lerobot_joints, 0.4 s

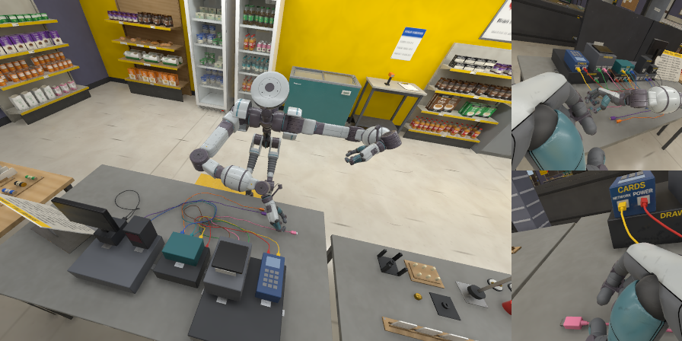R joints 109 20 -87 100 32 -49 114, 782 250 44, 4 71 -70, 100 -5 0, 10, tips 24 37 133, 26 80 135, 9 54 93. L joints 150 108 -87 107 140 -84 11, 442 520 346, -21 -74 -64, -97 26 1, 10, tips 24 -37 133, 26 -80 135, 9 -54 93. Torso joints 294. Base. Camera 1440 126 1013, -74 -9 -67, -20 98 9
{"right_j1.pos": 109.2, "right_j2.pos": 20.3, "right_j3.pos": -86.9, "right_j4.pos": 99.7, "right_j5.pos": 31.6, "right_j6.pos": -49.3, "right_j7.pos": 114.2, "right_grip.pos": 8, "right_thumb_x.pos": 23.9, "right_thumb_y.pos": 37.1, "right_thumb_z.pos": 133.2, "right_index_x.pos": 25.9, "right_index_y.pos": 80.0, "right_index_z.pos": 135.2, "right_middle_x.pos": 8.7, "right_middle_y.pos": 54.3, "right_middle_z.pos": 92.8, "left_j1.pos": 150.2, "left_j2.pos": 108.5, "left_j3.pos": -87.4, "left_j4.pos": 106.6, "left_j5.pos": 139.7, "left_j6.pos": -83.9, "left_j7.pos": 10.9, "left_grip.pos": 8, "left_thumb_x.pos": 24.2, "left_thumb_y.pos": -36.8, "left_thumb_z.pos": 133.2, "left_index_x.pos": 25.9, "left_index_y.pos": -79.9, "left_index_z.pos": 135.5, "left_middle_x.pos": 8.9, "left_middle_y.pos": -53.9, "left_middle_z.pos": 92.7, "t1.pos": 294.1, "forward.pos": 0.0, "left.pos": 0.0, "turn_left.pos": 0.0}

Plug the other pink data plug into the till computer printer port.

{"right_j1.pos": 107.9, "right_j2.pos": 15.9, "right_j3.pos": -87.2, "right_j4.pos": 95.7, "right_j5.pos": 29.1, "right_j6.pos": -49.7, "right_j7.pos": 115.8, "right_grip.pos": 12, "right_thumb_x.pos": 23.9, "right_thumb_y.pos": 33.1, "right_thumb_z.pos": 133.2, "right_index_x.pos": 24.9, "right_index_y.pos": 83.0, "right_index_z.pos": 135.2, "right_middle_x.pos": 8.7, "right_middle_y.pos": 54.3, "right_middle_z.pos": 92.9, "left_j1.pos": 150.2, "left_j2.pos": 108.5, "left_j3.pos": -87.4, "left_j4.pos": 106.6, "left_j5.pos": 139.7, "left_j6.pos": -83.9, "left_j7.pos": 11.0, "left_grip.pos": 8, "left_thumb_x.pos": 23.6, "left_thumb_y.pos": -36.5, "left_thumb_z.pos": 133.2, "left_index_x.pos": 26.1, "left_index_y.pos": -80.3, "left_index_z.pos": 135.6, "left_middle_x.pos": 8.9, "left_middle_y.pos": -53.9, "left_middle_z.pos": 92.8, "t1.pos": 293.9, "forward.pos": 0.1, "left.pos": 0.0, "turn_left.pos": 0.0}
